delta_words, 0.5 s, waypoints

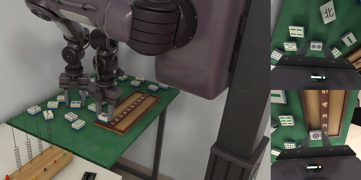R -79 531 851, 0 100 0, 88 0 -47, 39. L -208 546 963, 0 100 0, 100 0 6, 52. Base. Camera 568, 3 44 90, 100 -6 0

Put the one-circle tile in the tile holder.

R left 2 down 7 near 3 tipaway 0 close 9 L down 2 B500500500
